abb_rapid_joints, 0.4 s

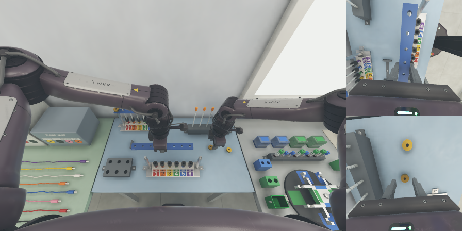R joints 86 38 -123 90 -55 -3 -128, 469 -217 904, 0 0 -100, -100 0 0, 44. L joints 98 20 -113 109 -68 1 -93, 395 46 1025, 0 0 -100, -100 0 0, 27. Torso joints 882. Base. Head 0 52. Camera 132 -1 1585, 61 0 -79, 0 -100 0
T_ROB_R: MoveAbsJ [86.5,37.6,-123.2,90.2,-54.7,-3.1,-127.7], vmax, fine, tool0;
T_ROB_R: g_MoveTo 44.2;
T_ROB_L: MoveAbsJ [98.3,20.2,-113.3,109.2,-68.0,0.7,-92.6], vmax, fine, tool0;
T_ROB_L: g_MoveTo 27.1;
Set_torso [881.6];
Set_base [0.0,0.0,0.0];
Set_head [0.0,52.0];

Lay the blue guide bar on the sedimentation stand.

T_ROB_R: MoveAbsJ [86.5,37.5,-123.3,90.3,-54.8,-3.2,-127.5], vmax, fine, tool0;
T_ROB_L: MoveAbsJ [96.7,12.6,-110.3,110.7,-69.9,-0.5,-83.3], vmax, fine, tool0;
T_ROB_L: g_MoveTo 20.2;
